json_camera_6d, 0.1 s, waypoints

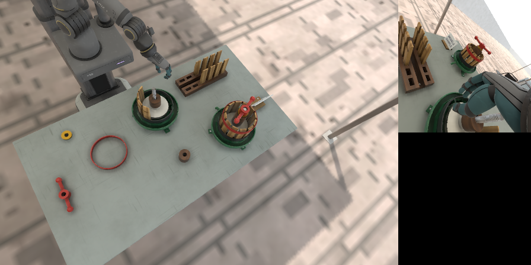R -157 -256 962, -13 34 93, 85 53 -7, 23, tips 13 22 105, 20 57 105, 5 57 106. Base. Camera 1775, 13 -38 -92
{"arm": {"position": [-0.157, -0.256, 0.962], "rotation": [0.515, -0.777, 0.361, 0.846, 0.527, -0.074], "gripper": 0.023, "thumb": [0.013, 0.022, 0.105], "index": [0.020, 0.057, 0.105], "middle": [0.005, 0.057, 0.106]}, "base": [0.000, 0.000, 0.000]}

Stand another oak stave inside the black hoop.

{"arm": {"position": [-0.008, -0.291, 1.060], "rotation": [0.809, -0.495, 0.318, 0.573, 0.783, -0.241], "gripper": 0.023, "thumb": [0.013, 0.022, 0.105], "index": [0.020, 0.057, 0.105], "middle": [0.005, 0.057, 0.106]}, "base": [-0.001, 0.000, 0.000]}
